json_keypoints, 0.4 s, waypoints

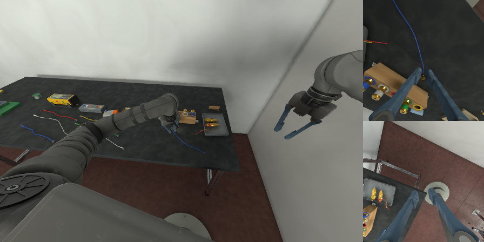R 520 -281 244, 0 0 -100, -72 -69 0, 28. L 535 221 62, 23 6 -97, -63 77 -10, 12. Camera 97 24 628, 66 21 -72, 30 -95 0
{"right": {"points": [520.0, -281.4, 364.2, 537.2, -264.1, 244.3, 502.4, -297.6, 244.2]}, "left": {"points": [506.9, 213.7, 178.5, 524.5, 233.8, 60.4, 544.9, 209.0, 63.6]}}

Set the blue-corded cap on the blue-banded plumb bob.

{"right": {"points": [519.5, -280.6, 363.9, 536.8, -263.7, 243.9, 501.7, -296.9, 243.9]}, "left": {"points": [512.6, 186.1, 184.9, 572.8, 211.6, 83.8, 571.8, 191.9, 80.2]}}
